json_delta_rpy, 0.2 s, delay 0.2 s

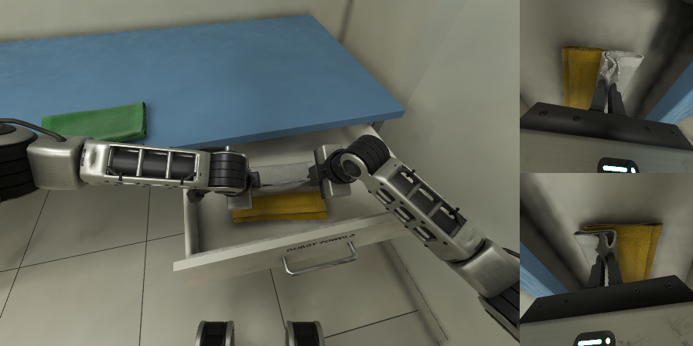R 471 -135 740, 42 20 -88, -88 -12 -45, 8. L 446 37 739, 46 -8 -88, 88 11 45, 7. Base. Head 0 52. Camera 115 0 1222, 62 0 -79, 0 -100 0

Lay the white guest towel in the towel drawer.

{"right": {"position": {"x": -8.1, "y": -2.2, "z": -8.2}, "rotation": {"roll": -0.4, "pitch": 2.9, "yaw": 0.0}, "grip": 0.04}, "left": {"position": {"x": -8.0, "y": -1.5, "z": -7.8}, "rotation": {"roll": -0.5, "pitch": 2.9, "yaw": 0.1}, "grip": 0.05}}
